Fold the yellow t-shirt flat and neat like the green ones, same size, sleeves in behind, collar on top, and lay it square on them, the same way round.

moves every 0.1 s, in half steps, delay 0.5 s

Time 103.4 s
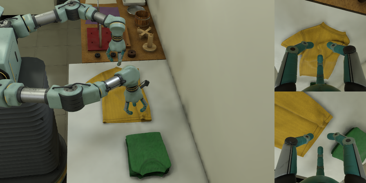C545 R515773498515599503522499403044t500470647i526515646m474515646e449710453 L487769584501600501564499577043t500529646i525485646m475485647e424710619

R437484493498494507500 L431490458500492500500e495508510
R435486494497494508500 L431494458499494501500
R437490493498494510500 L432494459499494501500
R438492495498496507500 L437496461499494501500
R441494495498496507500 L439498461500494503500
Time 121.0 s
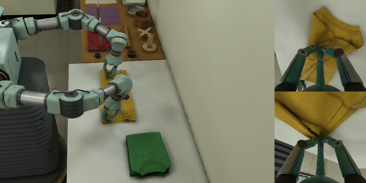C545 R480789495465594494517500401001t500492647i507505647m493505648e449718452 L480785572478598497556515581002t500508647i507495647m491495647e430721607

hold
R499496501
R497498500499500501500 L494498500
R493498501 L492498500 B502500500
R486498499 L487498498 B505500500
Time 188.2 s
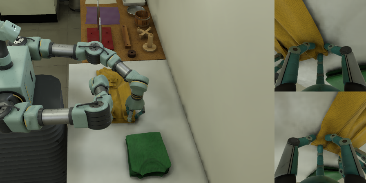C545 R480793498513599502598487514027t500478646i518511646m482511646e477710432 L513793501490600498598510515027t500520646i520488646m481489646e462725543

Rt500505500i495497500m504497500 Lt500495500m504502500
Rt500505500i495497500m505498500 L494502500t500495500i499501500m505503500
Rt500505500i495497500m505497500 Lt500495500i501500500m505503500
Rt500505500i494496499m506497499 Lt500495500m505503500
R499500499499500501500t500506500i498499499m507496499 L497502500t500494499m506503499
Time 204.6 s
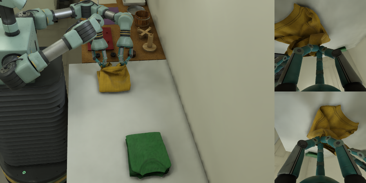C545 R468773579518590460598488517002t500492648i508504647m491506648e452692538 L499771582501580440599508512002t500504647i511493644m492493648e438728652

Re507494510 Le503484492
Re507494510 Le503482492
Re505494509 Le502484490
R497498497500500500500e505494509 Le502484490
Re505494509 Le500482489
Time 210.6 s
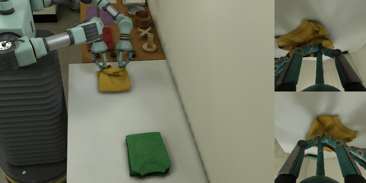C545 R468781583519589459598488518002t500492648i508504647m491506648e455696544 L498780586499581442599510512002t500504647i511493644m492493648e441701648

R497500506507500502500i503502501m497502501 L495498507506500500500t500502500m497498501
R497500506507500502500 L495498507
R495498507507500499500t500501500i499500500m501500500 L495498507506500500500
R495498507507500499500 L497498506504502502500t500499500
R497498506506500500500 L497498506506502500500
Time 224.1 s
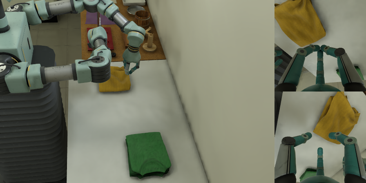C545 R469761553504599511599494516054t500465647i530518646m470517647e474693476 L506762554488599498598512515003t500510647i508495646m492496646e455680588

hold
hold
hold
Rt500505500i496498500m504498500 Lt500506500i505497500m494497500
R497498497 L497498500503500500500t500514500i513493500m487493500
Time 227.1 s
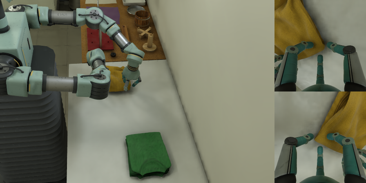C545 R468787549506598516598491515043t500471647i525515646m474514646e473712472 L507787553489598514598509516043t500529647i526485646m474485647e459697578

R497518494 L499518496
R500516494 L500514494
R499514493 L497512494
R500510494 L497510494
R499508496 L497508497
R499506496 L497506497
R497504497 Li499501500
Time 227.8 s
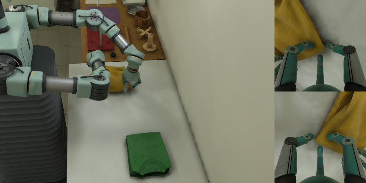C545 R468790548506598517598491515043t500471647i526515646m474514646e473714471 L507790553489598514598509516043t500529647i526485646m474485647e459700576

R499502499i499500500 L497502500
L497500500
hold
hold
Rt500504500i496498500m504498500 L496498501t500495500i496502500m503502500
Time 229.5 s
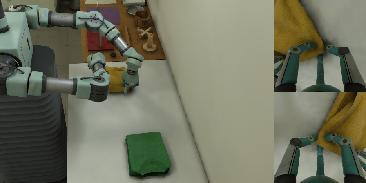C545 R469793549506598517598491515025t500482647i520511647m482510647e472715472 L506792553489598514598509516024t500516647i521489647m482490647e459702577

R500504503t500506499i499501499m508496498 L494504503t500493499m505503499
R500504503t500507499m506497498 L494504503t500493499m505503499
R501504504t500507499m503498498 L493504504t500496499m502502499
Rt500507499 Lt500491495i490505496m510507494
Rt500505497i495499498m507495496 Lt500485491i483509492m518511489
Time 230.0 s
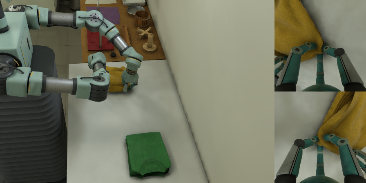C545 R470792549507598517598491515015t500489647i518508647m486508648e472715472 L506792554489598514598509516014t500509647i518490647m487492647e458701578

Rt500510494i487495495m516490492 Lt500481488i479511488m523514485
Rt500516490i481491490m523486486 Lm522514486
Rt500517489i480490489m524485484 Lt500483489i482510490
hold
hold
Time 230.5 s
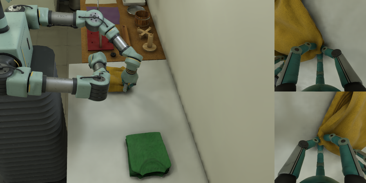C545 R470793550506598517598491515011t500494648i518508646m487508648e472715473 L505793554489598514598509516009t500505647i517491646m488492647e458701578

hold
R497494500 L494494503
R497486503497500500500 L494486505499500499500
R497478506 L495478507
R497474508e501488510 L495474507496500498500
R495470507497500497500e501488510 L495470507496500498500
R497468506 L497466508496500498500
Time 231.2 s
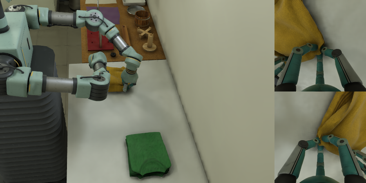C545 R471793550507598517598491515006t500495647i514506645m489507647e472715473 L505793554489598514598509516006t500504647i514493645m489492647e458701579

R498464507496500498500 L497464508497500497500
R498464507 L495462510497500497500
R498462507496500498500 L497462508494500497500
R495460507496500498500 L495460507
R495458507496500498500 L495458507494500497500
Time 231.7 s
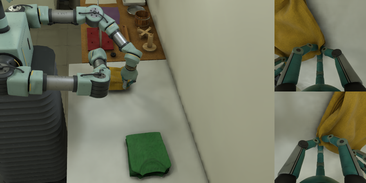C545 R470788552508599515598490515006t500495647i513506645m489507647e473712475 L505787556490599512598508516006t500504647i513493645m489492647e458696583

R497456506496500498500 L495456507
R498456504496500498500 L495454507494500497500
R497454506496500498500 L497454506494500497500
R497452506496500498500 L497452506494500497500
R497452506494500497500 L497452506494500497500
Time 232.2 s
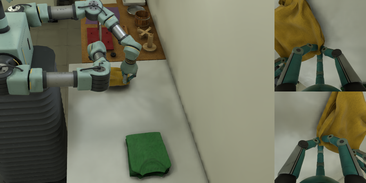C545 R470779553508599512598490516006t500495647i513506645m489507647e473705479 L505779558492599508599507516006t500504647i513493645m489492647e456690589

R500452503 L498450504
R499452501496502498500 L498450504494500497500
R499450501496502498500 L497450503494500497500
R499450501494500497500 L497450503494500497500
R499450501494500497500 L497450503494500497500
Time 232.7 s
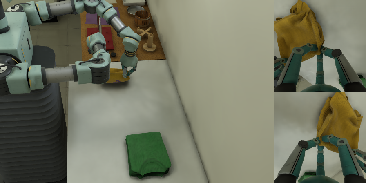C545 R470769555510599508598489516006t500495647i513506645m489507647e473697482 L504769559495600504599505515006t500504647i513493645m489492647e454683594

R499450499496500498500 L499450501
R499450499496500498500e495474507 L497452500494500497500
R499452499496500498500 L499452499
R499452499496500498500 L499452499494500497500
R500452497496500498500 L499452499
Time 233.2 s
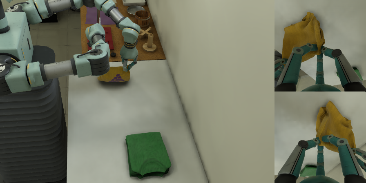C545 R470759555512599504598488516006t500495647i513506645m489507647e471688484 L505759560497600500599503515006t500504647i513493645m489492647e451677599

R499454496496500498500 L499452499494500497500
R499456496496500498500 L499454499
R499458496496500498500 L500456497496500496500
R499458496496500498500 L499458496497498497500
R500460494 L499462496496498498500
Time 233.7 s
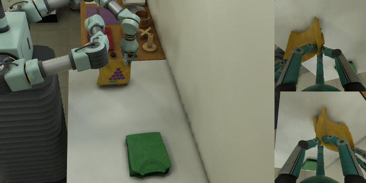C545 R471749555513599501598487516006t500495647i513506645m489507647e470680486 L505748561499600496599501515006t500504647i513493645m489492647e449671601

R500462494496502498500 L499462496496500498500
R500464494 L500464494
R499466496 L497466494497500497500
R499470496499500499500 L499470496497500497500
R500474494 L499474496
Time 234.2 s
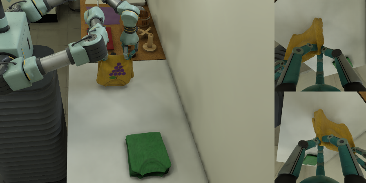C545 R471739555514599498598487516006t500495647i513506645m489507647e468673487 L505739560501600493599500516006t500504647i513493645m489492647e446666603

R499482496499500499500 L499482496
hold
hold
hold
hold
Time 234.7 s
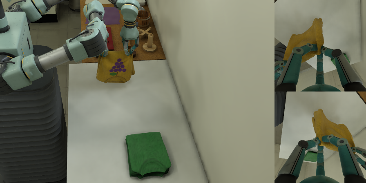C545 R471733554515599496598486516006t500495647i513506645m489507647e466667487 L506732560503599490599499515006t500504647i513493645m489492647e445663603

hold
hold
L496498496
hold
hold
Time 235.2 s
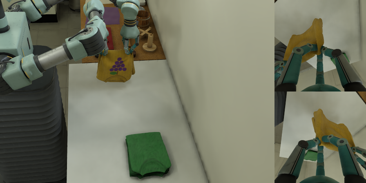C545 R472732554515599496598486516006t500495647i513506645m489507647e466667487 L506732560503599490599499515006t500504647i513493645m489492647e445663603

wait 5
B500498500
B500490500
B500479500
L499496490500500500500 B500466500
B501455500
B501445500
B501438500
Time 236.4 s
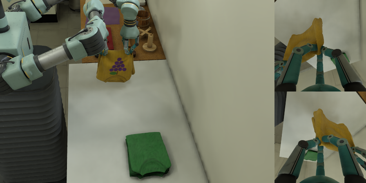C545 R472732554515599495598486516006t500495647i513506645m489507647e466667485 L506732559503599490599499515006t500504647i513493645m489492647e445663602

B500434500
B501431500
B501431500
B501432500
B500437500
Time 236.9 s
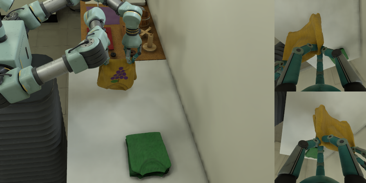C545 R476732529515599496598486516006t500495647i513506645m489507647e470667461 L510732534503599490599499515006t500504647i513493645m489492647e449663578

B500443500
B500452500
B501462500
B501473500
B500486500
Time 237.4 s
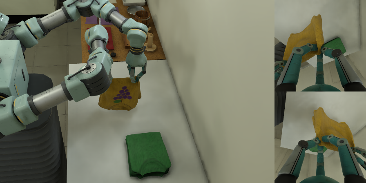C545 R481732495515599496598486516006t500495647i513506645m489507647e475667428 L515732500503599490599499515006t500504647i513493645m489492647e454663545

hold
hold
hold
hold
R500496492500500500500
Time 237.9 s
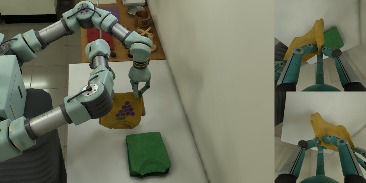C545 R484732477515599496598486516006t500495647i513506645m489507647e478667411 L518732482503600490599499515006t500504647i513493645m489492647e457663527

hold
hold
hold
hold
hold
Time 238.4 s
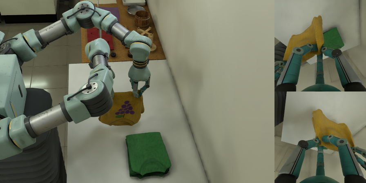C545 R483732478515599495598486516006t500495647i513506645m489507647e478667411 L518732484503599490599499515006t500504647i513493645m489492647e457663527

hold
hold
hold
hold
hold
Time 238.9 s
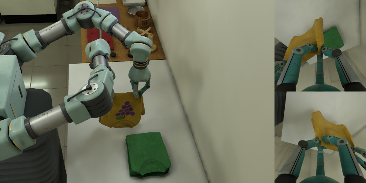C545 R484732478515599495598486516006t500495647i513506645m489507647e478667411 L518732484503599490599499515006t500504647i513493645m489492647e457663527

hold
hold
hold
hold
hold
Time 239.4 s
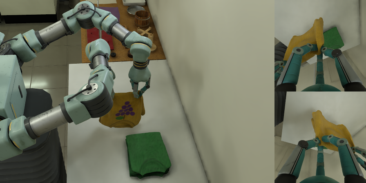C545 R484732478515599495598486516006t500495647i513506645m489507647e478667411 L518732483503599490599499515006t500504647i513493645m489492647e457663527

hold
hold
hold
hold
hold
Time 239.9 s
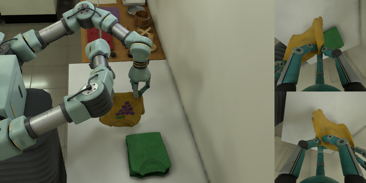C545 R484732478515599495598486516006t500495647i513506645m489507647e478667411 L518732483503599490599499515006t500504647i513493645m489492647e457663527

hold
hold
hold
hold
hold
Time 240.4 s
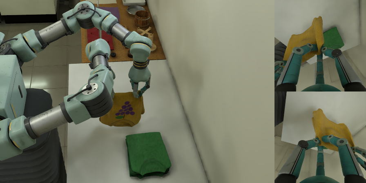C545 R484732478515599495598486516006t500495647i513506645m489507647e478667411 L518732483503599490599499515006t500504647i513493645m489492647e457663527

hold
R505496490 L503496492499500499500
R511496482499500499500 L509496483497500497500
R518496475496500498500 L515496475496500496500
R520496471496500498500 L518498470497500494500
R521496470496500498500 L520498468496500493500
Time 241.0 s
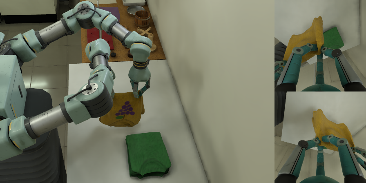C545 R484732478515599495598486516006t500495647i513506645m489507647e478667411 L518732483503599490599499515006t500504647i513493645m489492647e457663527

R521498467496500498500 L521496470496500493500
R523498466494500497500 L523496466493500493500
R526496463494502497500 L523496463493500493500
R526496460494502497500 L524498461492498491500
R527496459494502497500 L526496460493500490500
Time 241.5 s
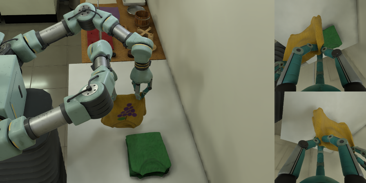C545 R487731474516599493598485516006t500495647i513506645m489507647e479666408 L521732479505599488599496515006t500504647i513493645m489492647e459664524

R527498456494500497500 L526496457493500490500
R527498456493500495500 L526498454493500490500
R529498452493500495500 L526500452493498490500
R527498453493500495500 L526500452493500490500
R528498450493500495500 L528498450493500490500
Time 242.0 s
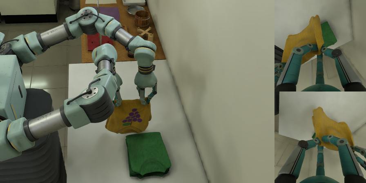C545 R493731466518598489597484516006t500495647i513506645m489507647e480664402 L527731472511598483598492516006t500504647i513493645m489492647e462667520

R526500449493500495500 L526498449492500491500
R528500447493500495500 L525500447491500490500
R526500446494500497500 L525500447491500490500
R526500446493502498500e504506466 L523502446492500488500
R525500444492502497500 L525500447493498490500
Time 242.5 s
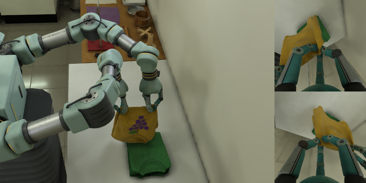C545 R500732456520597484597482517006t500495647i513506645m489507647e480662396 L534731461518596478597485517006t500504647i513493645m489492647e465670513

R523502446492500497500 L521500446493498490500
R523500446493500495500 L521500446492498488500
R522502447493500495500 L519504447492500488500
R521502446493500495500 L519504447492500488500
R519502447493500495500 L518502448492500491500
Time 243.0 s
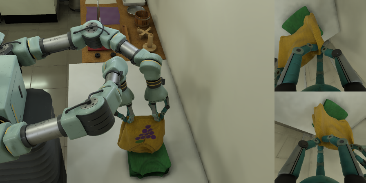C545 R507732444523595479597481518006t500495646i513506644m489507648e481662388 L541732449525593472596479518006t500504647i513493644m489492647e468674505

R519502447494500497500 L516502447492500491500
R518502448494502497500 L515504448492500491500
R516504450494502497500 L516502450493500490500
R515502451494500497500 L513502452493500490500
R512502454494500497500 L512502454495500491500
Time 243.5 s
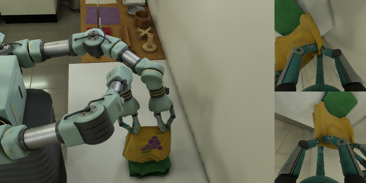C545 R513733432526593474596479519006t500495646i513506644m489507648e480661380 L547733437533589467594473520006t500504647i513493644m489492647e469678496

R512502457494500497500 L509504456493498493500
R510502458494500497500 L507504458493498493500
R510502461494500497500 L507504463493500493500
R509502465494500497500 L506502465496500493500
R507502469e502512482 L504500469496500493500
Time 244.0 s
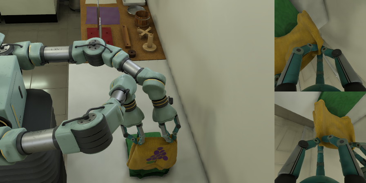C545 R518734420528591470596477519006t500495646i513506644m489507648e480660372 L552734425538584462592468521006t500504647i513493644m489492647e470682487

R505500473496500498500 L503500473
R502500482 L499500484496500496500
L496498493
L496496501499500499500
hold
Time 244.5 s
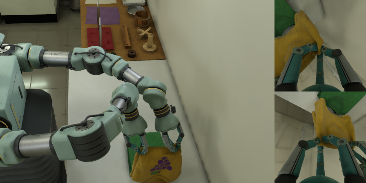C545 R520736410529590467595476520006t500495646i513506644m489507648e479660367 L555736416542581459590464523006t500504647i513493644m489492647e470686479

hold
hold
hold
hold
L491496505
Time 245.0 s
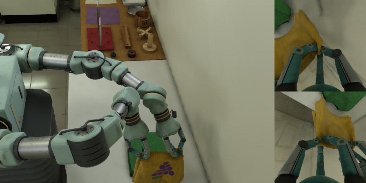C545 R521736407530589466595476520006t500495646i513506644m489507648e479661366 L556736412544579458590463524006t500504647i513493644m489492647e470687476

R496496504 L491496508
L491496508
hold
R497496503
hold
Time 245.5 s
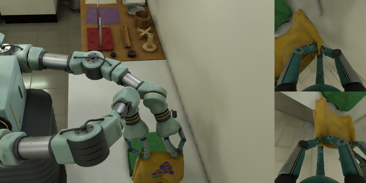C545 R521736407530589466595476520006t500495646i513506644m489507648e479661365 L556736412544579458590463524006t500504647i513493644m489492647e470687476

hold
hold
hold
hold
hold
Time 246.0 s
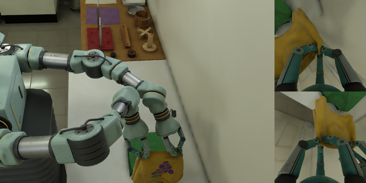C545 R521736408530589466595476520006t500495646i513506644m489507648e479661366 L555736413544579458590463524006t500504647i513493644m489492647e470687478

hold
hold
hold
hold
hold
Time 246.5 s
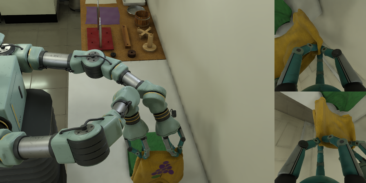C545 R521736408530589466595476520006t500495646i513506644m489507648e479661366 L555736413544579458590463524006t500504647i513493644m489492647e470687478

R496504501 L493504504500500500500
R494512503 L491510505501500501500
R493518504 L491516508
R494516505 L491516508
R495514507 L490516509501500501500
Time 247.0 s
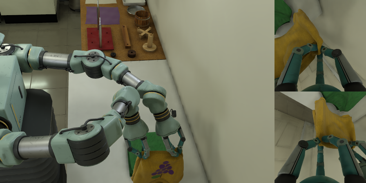C545 R521736408530589466595476520006t500495646i513506644m489507648e479661366 L555736413544579458590463524006t500504647i513493644m489492647e470687478

R494512508 L491514511
R494510511 L490510512
R492508512 L489508515501500501500
R494506517 L489506518500500503500
R492504521499500501500 L491502522500500503500
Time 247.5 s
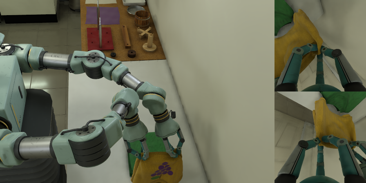C545 R521739408530589466595476520006t500495646i513506644m489507648e480663366 L555739414543580458590463524006t500504647i513493644m489492647e470688479

R492500524 L490500525501500504500
R493498525497502503500 L492498527501502504500
R493496525 L490496528501502504500
R493498528 L492496529
R492498529500500503500 L490496531500500503500
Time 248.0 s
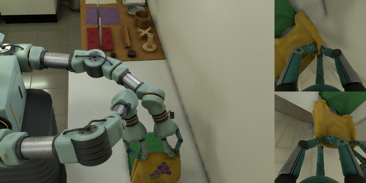C545 R520742410530589465595476520006t500495646i513506644m489507648e481664369 L554742416542581459591465523006t500504647i513493644m489492647e471689482

R492498532498500504500 L490498531501500504500
R493498531 L492498532
R493498531 L490500531501502504500
R495502529 L492502532500502506500
R493504531500502503500 L490502531
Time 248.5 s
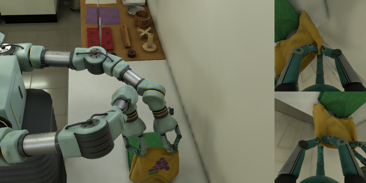C545 R519742416528589464596478520006t500495646i513506644m489507648e482665375 L553742422539582459592467522006t500504647i513493644m489492647e471688487

R493506531 L492504529500500506500
R492506529 L490506531501500504500
R493508528 L490508531501500504500
R493508528499500501500 L490510531501502504500
R493508528500500503500 L493510531
